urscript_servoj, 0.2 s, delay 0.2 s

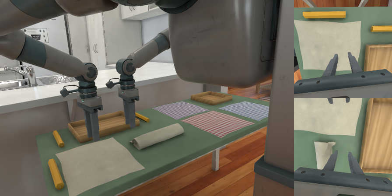R joints 85 18 -115 99 80 -65 6, 548 -48 70, 0 0 -100, 98 -20 0, 41. L joints 85 29 -116 105 77 -64 -10, 546 136 70, 0 0 -100, 100 1 0, 40. Torso joints 739. Base. Camera -175 437 413, 75 -61 -25, -64 -76 -5
servoj([1.4752, 0.3182, -2.0084, 1.7312, 1.3908, -1.1290, 0.1066]) # right
rq_move(173) # right
servoj([1.4830, 0.5116, -2.0253, 1.8266, 1.3500, -1.1148, -0.1767]) # left
rq_move(175) # left
set_torso([0.739])
set_base([0.000, 0.000, 0.0000])

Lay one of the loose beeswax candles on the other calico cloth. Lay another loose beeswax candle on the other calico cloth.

servoj([1.4684, 0.3801, -1.9827, 1.6707, 1.4190, -1.1362, 0.2366]) # right
servoj([1.4696, 0.5896, -2.0115, 1.8727, 1.3228, -1.1267, 0.0509]) # left
set_base([0.000, 0.000, 0.0004])
